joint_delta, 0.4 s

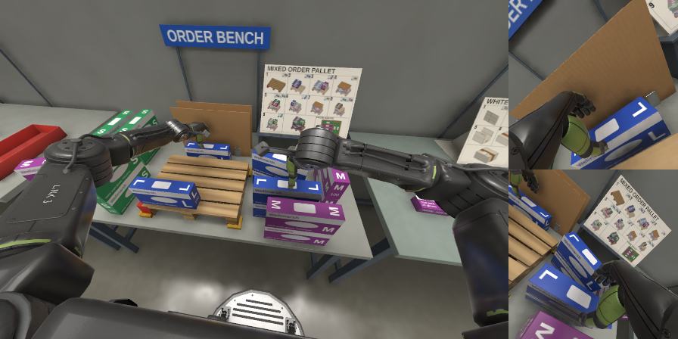R joints 81 29 -79 118 49 -96 82, 463 -52 254, 0 -1 -100, 100 1 0, 67, tips 15 5 124, 21 88 125, 4 88 125, -12 89 122, -27 91 109. L joints 82 38 -107 52 67 -19 37, 731 343 146, 29 0 -96, -96 1 -29, 60, tips 15 -9 125, 21 -84 125, 4 -84 126, -13 -85 122, -27 -87 109. Torso joints 405. Base. Camera 103 12 653, 67 9 -73, 14 -99 0

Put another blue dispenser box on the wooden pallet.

R500500500499500500500499t500500500i500500500m500500500r500500500l500501500 L464468506441518521484506t500503500i500497500m500497500r500497500l500498500 B500500500
